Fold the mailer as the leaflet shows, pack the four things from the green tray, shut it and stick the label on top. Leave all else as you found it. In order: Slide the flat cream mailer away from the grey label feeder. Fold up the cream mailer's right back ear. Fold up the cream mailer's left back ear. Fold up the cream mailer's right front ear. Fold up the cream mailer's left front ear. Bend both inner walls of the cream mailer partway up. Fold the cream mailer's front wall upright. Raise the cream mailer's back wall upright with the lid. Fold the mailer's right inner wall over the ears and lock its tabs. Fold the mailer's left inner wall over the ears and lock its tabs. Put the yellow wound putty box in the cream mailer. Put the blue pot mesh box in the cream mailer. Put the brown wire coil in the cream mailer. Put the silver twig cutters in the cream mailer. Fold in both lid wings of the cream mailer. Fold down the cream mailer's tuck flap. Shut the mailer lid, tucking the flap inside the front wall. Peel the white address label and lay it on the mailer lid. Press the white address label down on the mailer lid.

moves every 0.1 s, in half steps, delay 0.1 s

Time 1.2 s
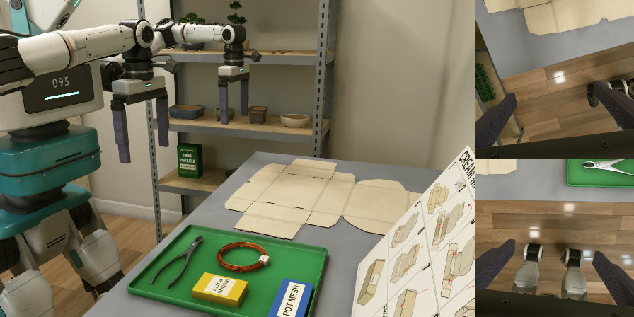C518 R443573474500600500455500411128e404515411 L493576574500600500455500411128e433509619

hold
R500496500 L500496500
R500484500e500484500 L500484500e500484500
R500466500e500466500 L500466500e500466500
R500454500e500456500 L500454500e500456500
R500448500e499452501 L500448500e499452499
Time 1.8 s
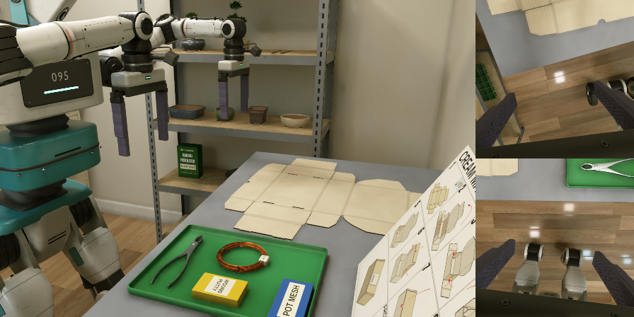C518 R443568474500600500455500411128e404512411 L494570574500600500455500411128e433505619

R500452500e499456501 L500452500e499456499
R500460500e500462500 L500460500e500462500
R500464500e500464500 L500466500e501464501
R500464500e500462500 L500464500e500462500
R500464500e500462500 L500462500e500462500
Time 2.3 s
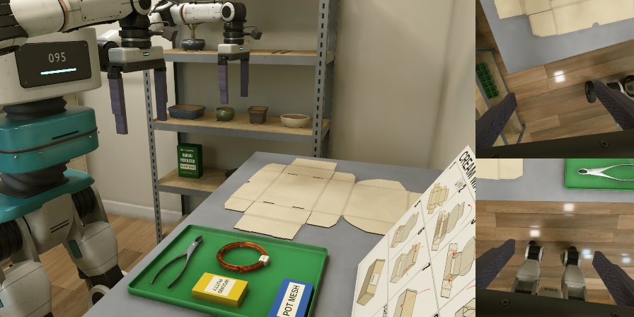C518 R443555474500600500455500411128e403500411 L494558574500600500455500411128e433493619

R500462500e500462500 L500462500e500462500
R500470500e501466499 L500470500e501464501
R500484500e501476499 L500484500e500476503
hold
hold
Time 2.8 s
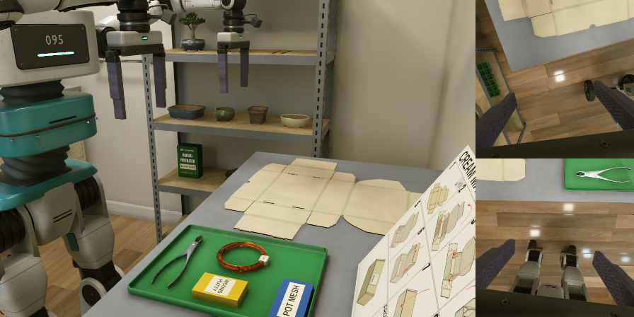C518 R443548474500600500455500411128e404491411 L493551574500600500455500411128e433484619

hold
L500498500
hold
B499500504
B498500512
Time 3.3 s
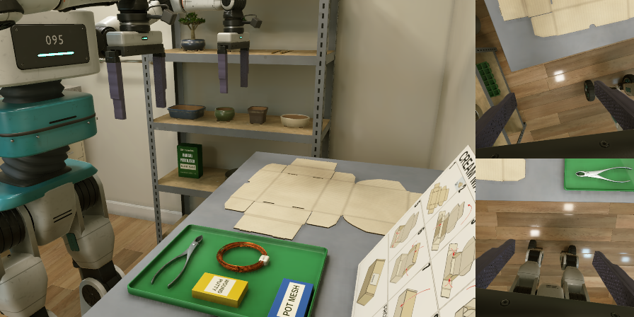C518 R443548474500600500455500411128e404491411 L493551575500600500455500411128e433484619

B497500524
B495500535
R500500503 L500500503 B493500545
L497500503 B492500554
B491499562
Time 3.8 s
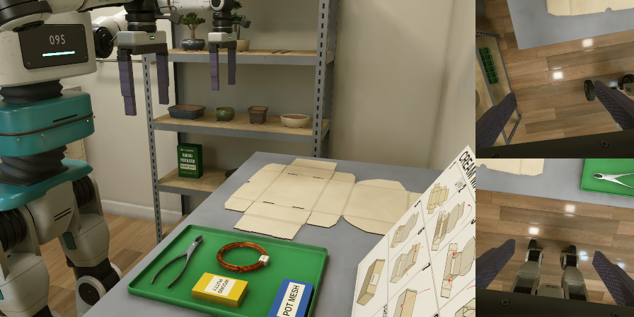C518 R444548486500600500466500406128e412491417 L482551592500600500466500406128e420484628

L499498501 B490499568
L499498501 B489499573
R499500501 B489499576
B489499578
B489499577
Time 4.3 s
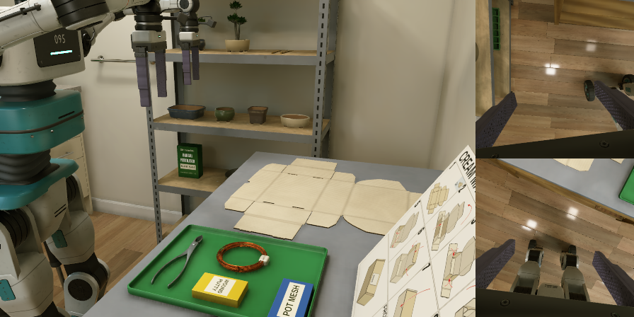C518 R442548510500600500490500401128e429491437 L453551622500600500490500401128e381485642

B489500575
R500498500 B489500572
B490499567
B491499560
B492500552
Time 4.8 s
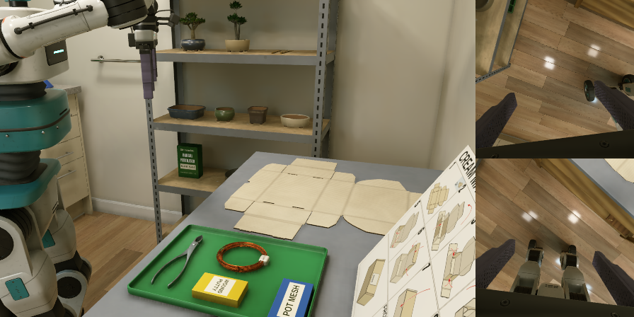C518 R432548538500600500520500402128e441491462 L409551648500600500520500402128e338485646

R501500499 L501500499 B494500542
B495500532
L503500500 B497500522
R503500497 B499500511
L504500498 B504500503
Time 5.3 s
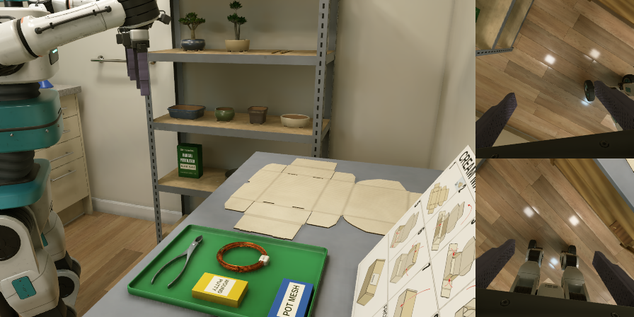C518 R425548549500600500533500406128e444490476 L388551655500600500533500406128e315484643

L504500498 B515500501
L503500500 B528500504
B541500506
B551500508
B558500509
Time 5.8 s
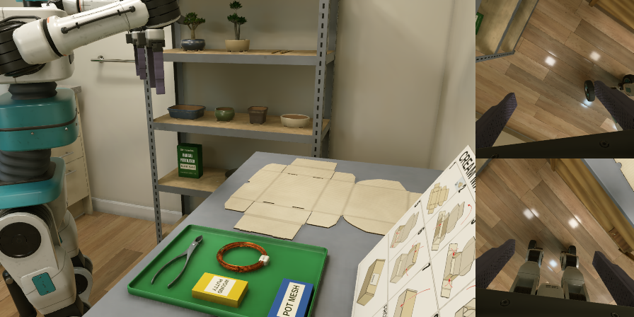C518 R435548553500600500534500406128e455490481 L397551658500600500534500406128e323484646

B561501510
B562501510
B559501509
B553500508
B545500507
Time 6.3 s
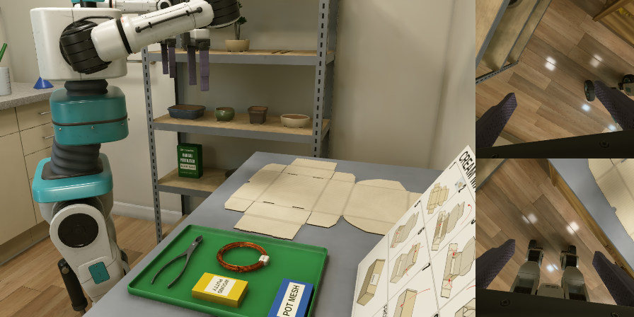C518 R468548569500600500537500407128e487491496 L426551673500600500537500407128e350484656

B534500505
B521500503
B508500501
B501500493
B498500481
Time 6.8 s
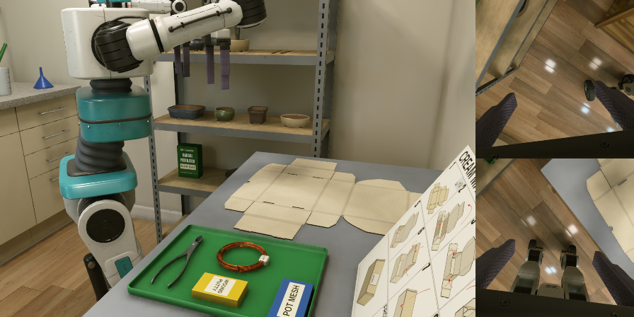C518 R479548575500600500538500408128e502491504 L436551679500600500539500408128e363484662

R501500499 B499500467
L504500498 B500500455
L504500498 B500500444
R501500499 B500500436
R500500497 B499500430
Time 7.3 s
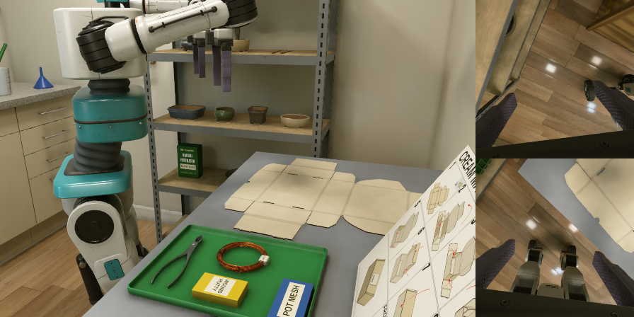C518 R484548561500600500523500403128e497491490 L459551670500600500523500403128e380484665

B499500427
L501500499 B499500427
B499500429
B499500434
B499501441
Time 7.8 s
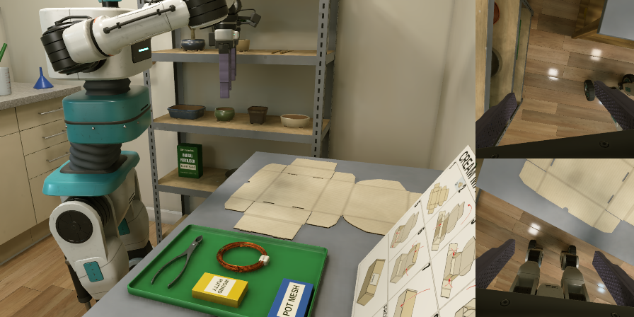C518 R488548535500600500496500400128e481491463 L493551647500600500496500400128e417483664

L499498501 B500501451
B500500462
B500500475
L499502501 B500500488
R499500504 L497502503
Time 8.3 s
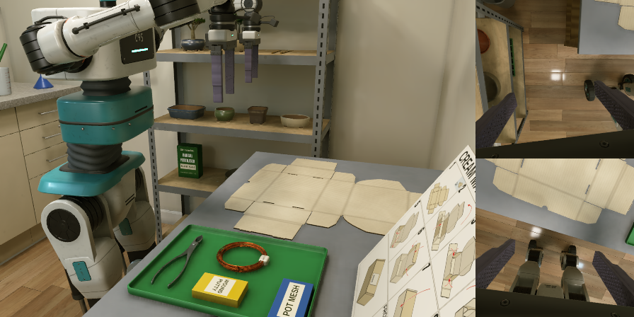C518 R488548521500600500481500402128e468491450 L509551632500600500481500402128e438483659

hold
hold
R501500499 L500498500
hold
hold
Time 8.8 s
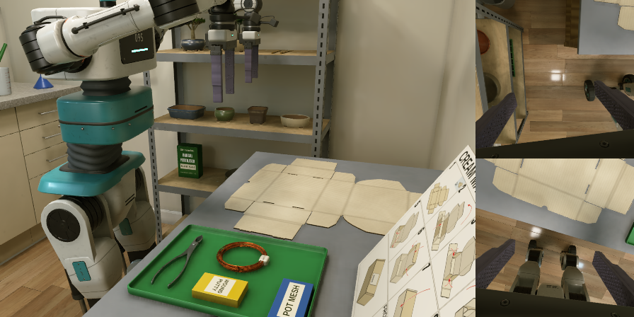C518 R488548522500600500481500402128e468491450 L509551632500600500481500402128e438484659

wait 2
L500504503499498499500
L500510508499496499500
L502516513497492497500
L502522515496490496500e488522511
L502528513496490496500
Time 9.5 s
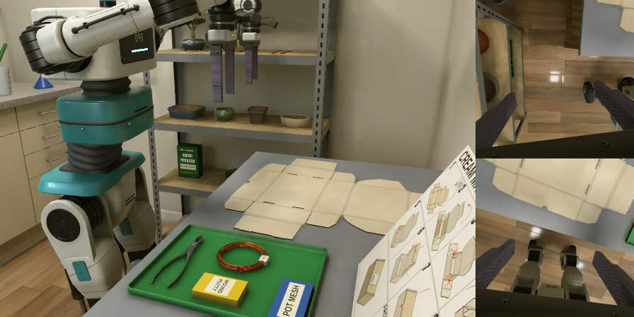C518 R488548522500600500481500402128e467491450 L509553634501600499485499401128e437487660

L503534511494488495500
L506542508493486496500
L509550502491488495500e495554514
L512554492491490495500e499560513
L519556479490492493500e506560508
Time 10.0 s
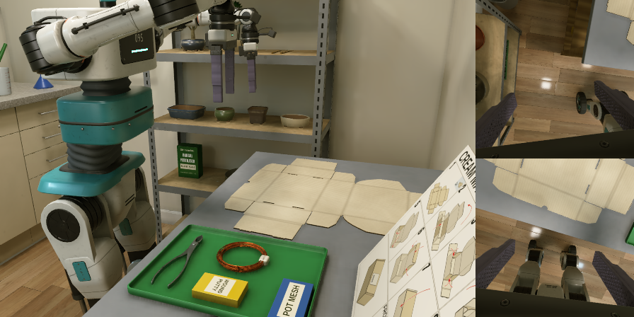C518 R488548522500600500481500402128e467491450 L510563636506600492496493400128e434497664

L522558466491494495500e513558504
L527558452491496495500e523562499
Re499500501 L532556440491500495500e529562494
L537548429491504492500e536554490
L548544408494508489500e547550483
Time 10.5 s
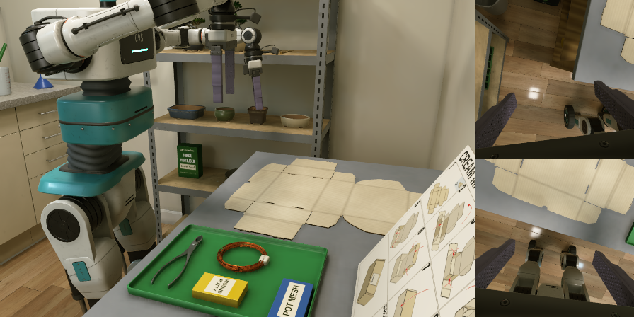C518 R488548522500600500481500402128e467491450 L516579627511598484500484401128e439514664

L546536401495510490500e557542476
L543524404497512489500e557528473
L542514403499514486500e557520470
L539506403502514486500e561510466
L538498405503516484500e559502464
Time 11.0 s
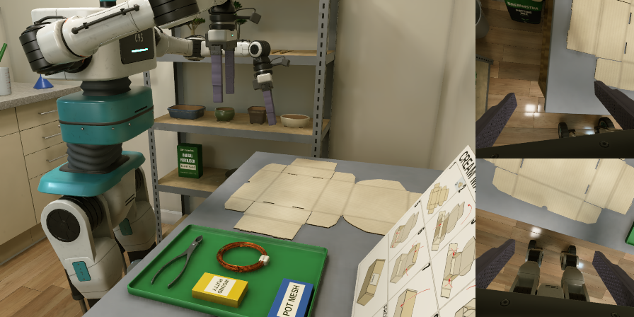C518 R488548522500600500481500402128e467491450 L529587601519596479488481403128e454524658

L535492413505516483500e553496465
L531488421506516484500e549488466
L528486431508516485500e546482467
L524484441508514485500e538476473
L522484449506512487500e533478473
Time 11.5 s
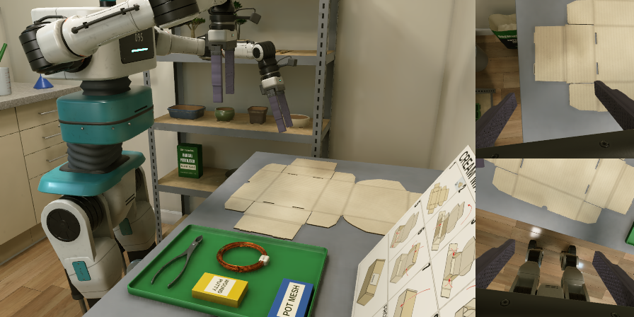C518 R488548522500600500481500402128e468491450 L537585579529594480473488404128e469522648

L518484459506510487500e524476479
L513488468505508488500e520478481
L510490477504506493500e514484488
L508492483503506494500
L504496493
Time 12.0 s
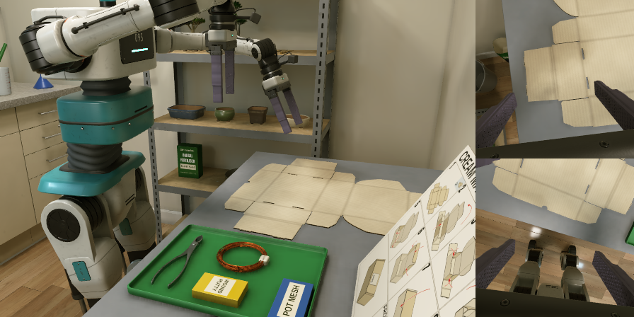C518 R488548522500600500481500402128e467491450 L542581567538591483462499407128e476516641

hold
hold
hold
R499500501
R495502506503504503500
R489504515509508505500
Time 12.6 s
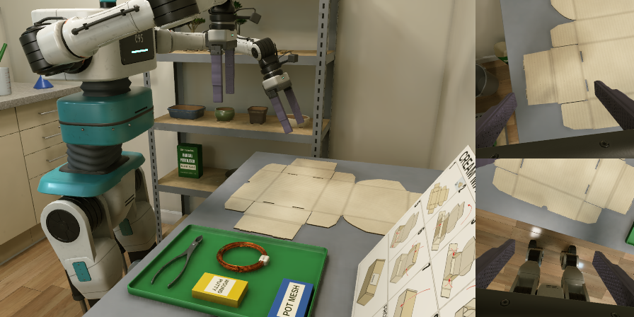C518 R488548522500600500481500402128e467491450 L543581566539591483461500408128e477516641

R484504523513512509500e500504492
R476504535518518513500e498500490
R471502544522524517500e499508489
R464500551528530523500e499516483
R460492559531536528500e498514482
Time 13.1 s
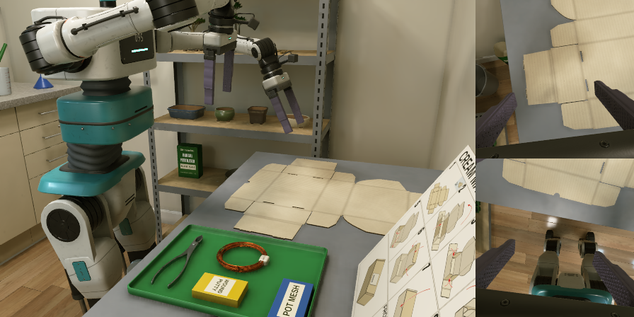C518 R482549530491599514467511406128e468492448 L543581566539591483461500408128e477516641

R457484566533542535500e498518482
R456472573533548544500e498522479
R461458576535552551500e498524479
R468444577536556559500e494522473
R478430575536562568500e493524472
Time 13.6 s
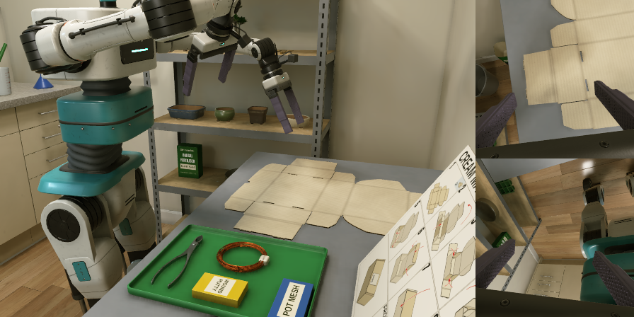C518 R471543548472582550427516434128e467497443 L543581566539591483461500408128e477516641

R495416568535564578500e491530468
R514406559534566587500e491532471
R538404548532568596500e490536469
R564406534532568605500e489534471
R589412515534566612500
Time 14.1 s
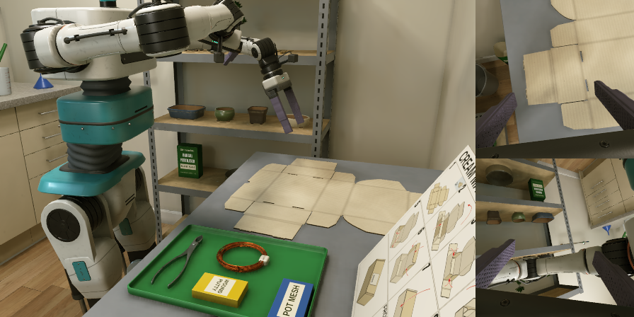C518 R472520566471535589409460487128e465504436 L543581566539591483461500408128e477516641

R612430493534564617500
R629452474534562620500
R641476458533562616500
R643500443534560609500
R637522429533560600500
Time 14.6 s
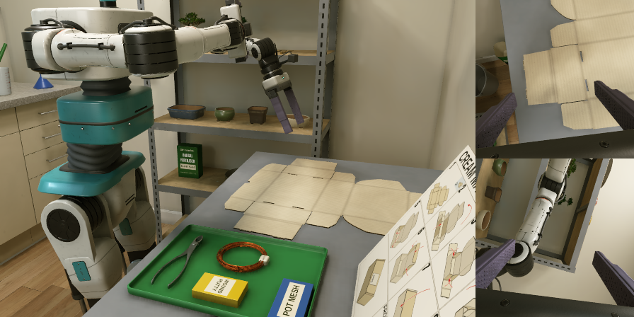C518 R503504563518496598493400497128e460511428 L543581566539591483461500408128e477516641

R627546416533562597500
R611570404533562595500e486508482
R592590395531562590500e486506482
R572604387531564585500e486506482
R548614384530564581500e489500488
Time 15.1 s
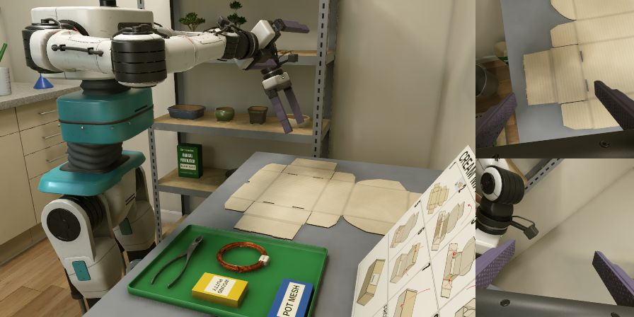C518 R535519539569510572561438450128e457515422 L543581566539591483461500408128e477515641

R524618381526564575500e488500486
R500620384522564571500e489500488
R480616388519564566500e489504488
R465608393514562559500e489504488
R451596399510558552500e493500493
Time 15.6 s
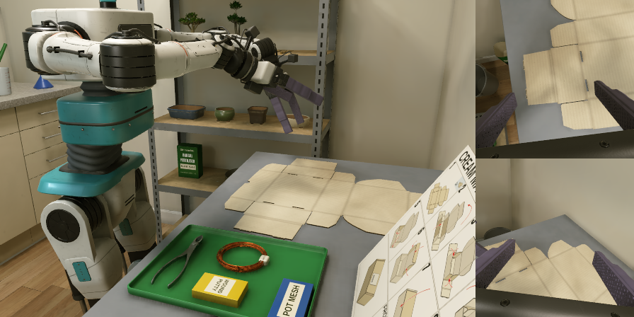C518 R540551507580552532539496408128e453516418 L543581566539591483461500408128e477516641

R440586408505554548500e494504495
R435574417502550542500e494504495
R434560427500546535500e496498496
R436548437499540531500
R442536445497534527500
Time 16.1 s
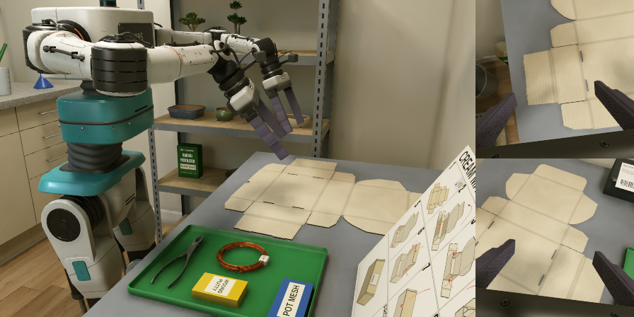C518 R524573483559581500489508401128e450517416 L543581566539591483461500408128e477515641

R450528454497528521500
R457522464497522516500
R468514473496518513500
R478508483496512510500
R490504493
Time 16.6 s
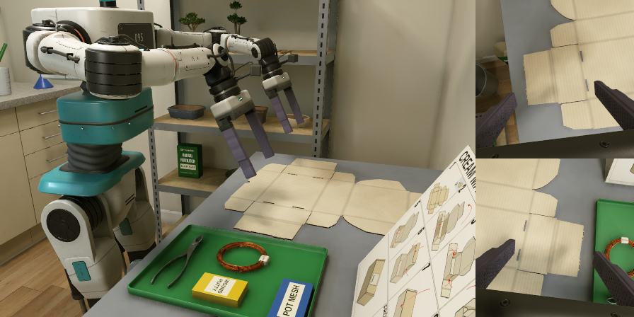C518 R510580471541590485463502407128e449518414 L543581566539591483461500408128e477516641

hold
R500500500500500500500
hold
hold
R537520485500500497460 L542518487500500497460
R572538471497500494460 L585536472498500496460
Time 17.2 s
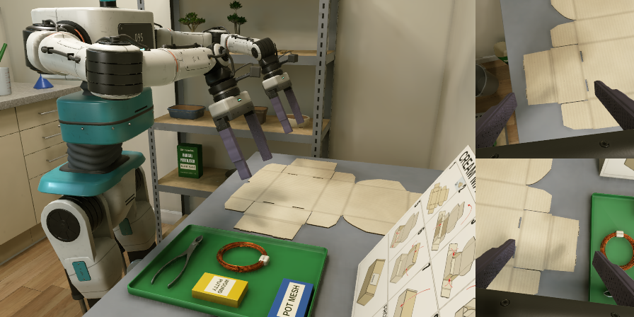C518 R510581470539590484461500408128e449518414 L544581566539590483461500408128e477516641

R589548464497500494460e512516514 L603544466497500494460
R587546466498500493500e513512515 L602542468497500492500
R583544467497500492500 L599542468498500490460
R576548469497500492460 L595546470498498493460
R558556477498498493460 L575554476498498493460
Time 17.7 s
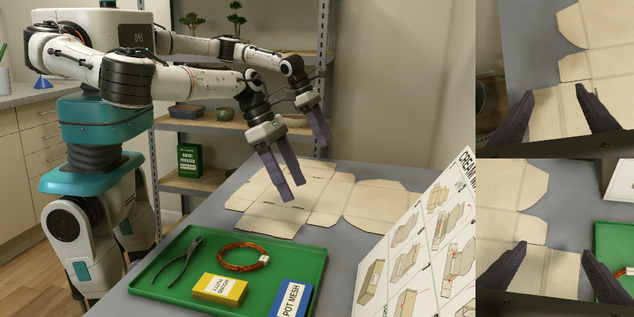C518 R533594461544588481460499408080e452523418 L571593557543588481461500408059e487522624

R536562487498498496460 L549562485500500494460e513528450
R518562495500500497460 L525566493498500496472e508526464
R508558497500500497468 L513564498e500530476
R503536497 L506540500
L501514499
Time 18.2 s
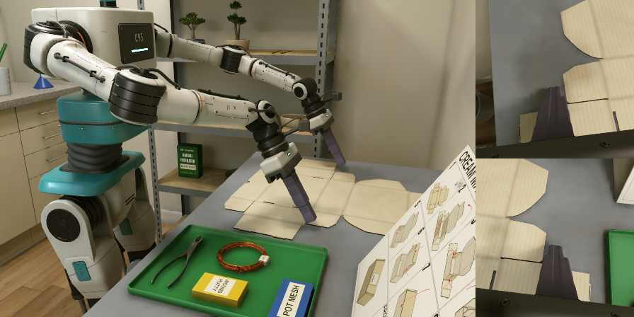C518 R540610458546587480461500408000e454531423 L580609554545587481461500408000e491530611

hold
hold
hold
R500504500 L500504500
R499510501 L500508500
R499512501 L500512500
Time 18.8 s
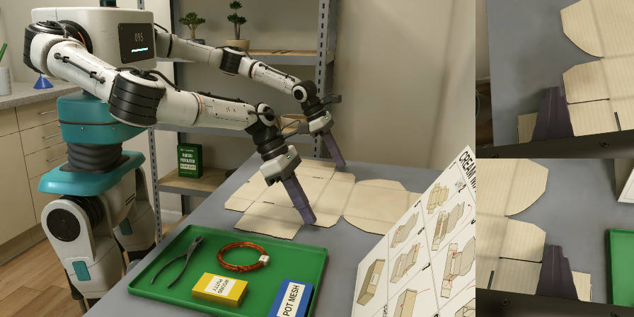C518 R540610458546586480461500408000e454531423 L580610554546587481461500408000e491532610

R500512500 L500512500
R501512501 L497510500
R500512503 L499510499
R500512503 L500512500
R500516503 L500516500
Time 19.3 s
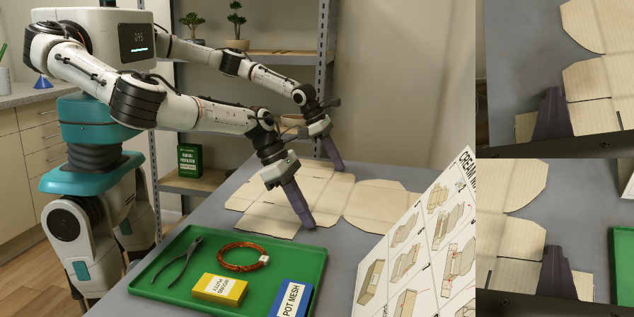C518 R540613458546586480461500408000e454533424 L580613554546586481461500408000e491533610

R501502501 L501502501
hold
hold
R500502500 L500502500
hold
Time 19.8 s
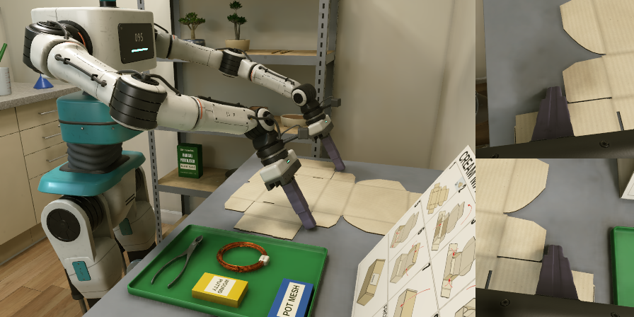C518 R540613458546586480461500408000e454533424 L580613554546587480461500408000e491533610

hold
R492500509 L489502501
R482500516501500501500 L478500504501500501500
R473500521503498506500 L461500513503498506500
R464502522506496511500 L453500522505496510500
R461502522505496512500 L450504525505496512500
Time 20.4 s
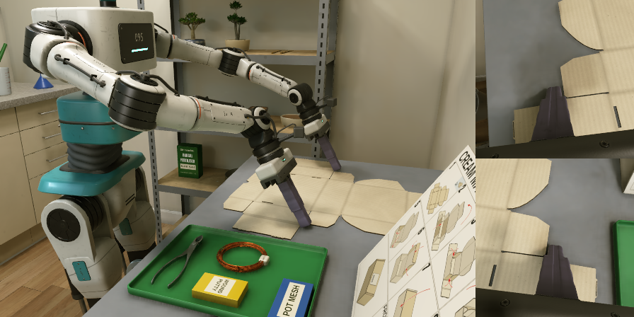C518 R536613461545587481461500408000e454533424 L576613555545587482462500408000e490532614

R463504520505496512500 L450506525506498514500
R463504520505496512500 L449506527505498515500
R461504522505496512500 L449506527505496515500e491488525
R461506522505496512500 L450506528506496514500e493486523
R463504520505496512500e501494499 L452506526505496512500e491492522
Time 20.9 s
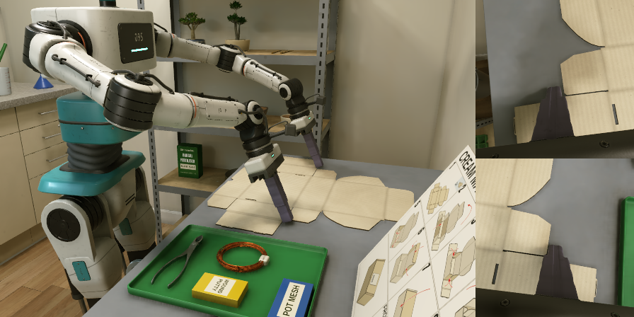C518 R526613467536592487465501406000e452533422 L562612562536592487465500406000e487530622

R471504514503498511500 L461506519503498511500e492494517
R483500509502498510500 L478500512503498508500
R501494499505498515500 L502492504506500514500
R518488492508500521540 L518486498507500522540
R524488500513500525500 L518488484504500528500
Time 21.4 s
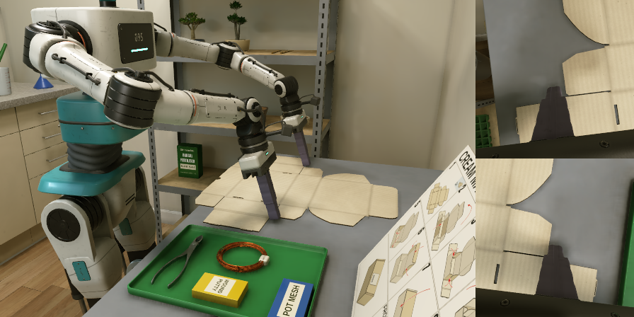C518 R520613470526596491467500406000e453531422 L555613567526596492467501406000e486528624

R522492514515500525500 L507494474503500530500
R521496524517500523500 L501496466501500528500
R518500527517498520500 L497498465501500525500
R509500519 L498500479499500516500
R503500508503500503500
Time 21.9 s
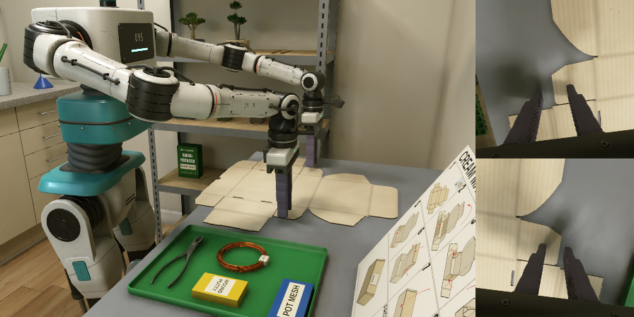C518 R526611474503600505467506406039e460531432 L556611560500600494467494406040e494528602

hold
hold
L500502500
hold
hold
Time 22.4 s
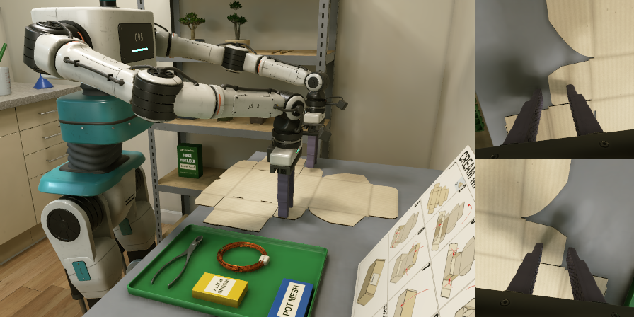C518 R527611475502600507467507406040e461532433 L556611559497600494467493406040e494528600

hold
R499512499 L501512493503502500500
R499522501497502500500 L501522487504502498500
R503518511 L496516480
R508504518 L495504482
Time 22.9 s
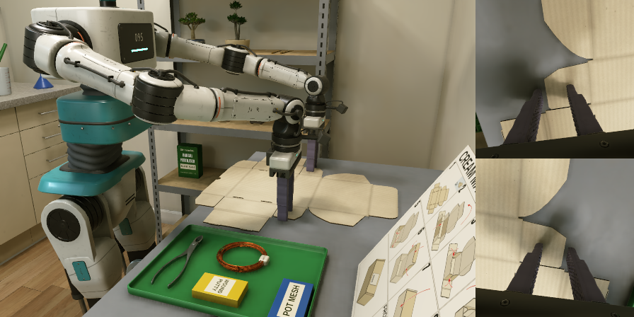C518 R526614475502600505466506406040e461533434 L556614557498600496467495406040e494530597

R507494517 L495496485499502501500
R503486511504500498500 L497486489496502502500
R505474512511500497500 L496476486490500502500
R505464518515500495500e490486478 L493466483485500505500
R507456525521500492500 L492456474479500508500
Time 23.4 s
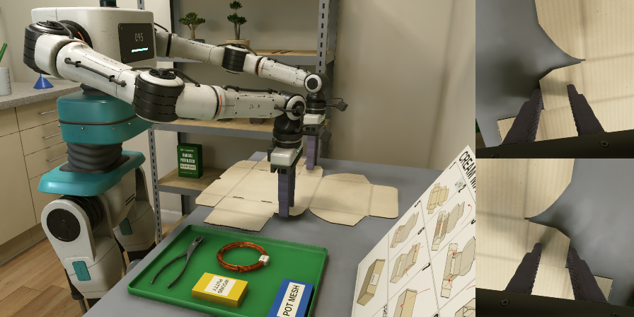C518 R527610477503600508466509406042e461532434 L556610555497600493467492406042e494529598

R510452533528500490500 L490452467472500510500
R515450543531498490500 L485452457469502510500
R513458542529498489500 L485460457472502510500
R497482489522500490500 L503484511492500503500
R480508447517500493500 L517512550511500497500e502490504
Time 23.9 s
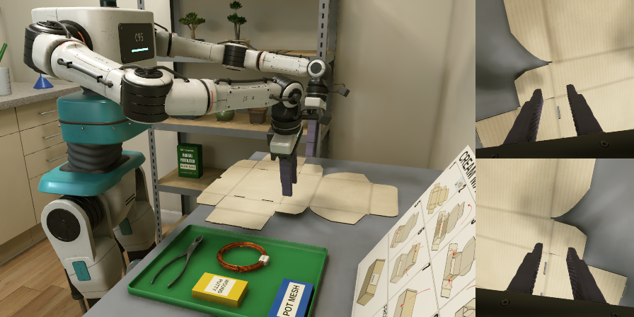C518 R530599484511595530468532411040e458531427 L553599548490595472468470410040e494527602

R480542444514500496500 L520548553519500493500
R488564468514500496500 L514568532519500493500
R502552504 L500556503514500496500
R513522531e517504520 L492528482
R515486540 L493508481
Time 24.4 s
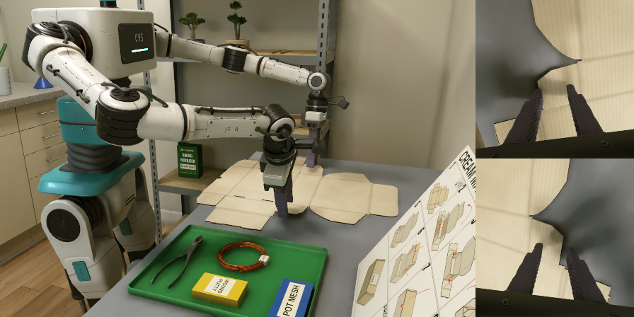C518 R527609475514590540469543415040e448538420 L556611557494599486467484407040e494529599

R512464535
R515458537
R516464544 L500500500
R520474553
R521488560
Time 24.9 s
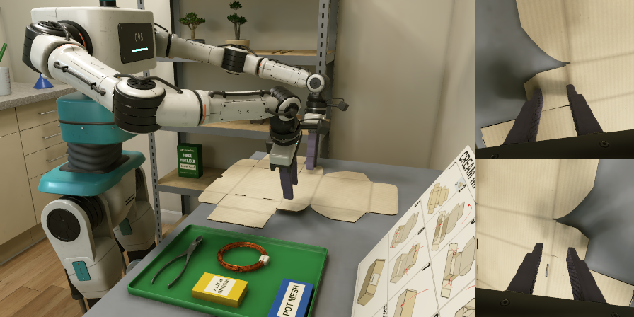C518 R531601488514591540469542415040e455535425 L555612554494599486467485407040e494530598

R522506563
R521522557 L500500500497500500500
R517542547 L500498497486500504500
R513550536 L498496496472500510500
R507538519 L498494496467500513500
